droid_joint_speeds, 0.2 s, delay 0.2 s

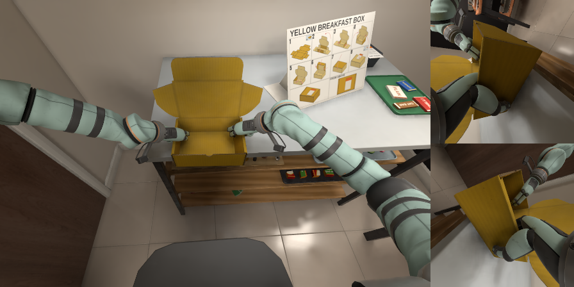R joints 36 40 -35 101 78 -66 -31, 511 -123 890, 44 -3 -90, 11 99 2, 17, tips 13 29 103, 18 59 105, 3 58 105. L joints 94 48 -120 102 0 -17 66, 517 96 879, 53 5 -85, -9 100 1, 5, tips 10 -32 103, 17 -49 103, 4 -50 105. Torso joints 285. Base. Camera 111 -5 1403, 58 -4 -81, -7 -100 1

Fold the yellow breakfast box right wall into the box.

[0.00, 0.00, 0.00, 0.00, 0.00, 0.00, 0.00, 1.00, 0.001, 0.011, -0.007, 0.001, -0.005, -0.001, 0.004, -0.007, -0.002, 0.00, 0.00, 0.00, 0.00, 0.00, 0.00, 0.00, 1.00, 0.000, 0.000, 0.000, 0.000, 0.000, 0.000, 0.000, 0.000, 0.000, 0.000, 0.000, 0.000, 0.00]
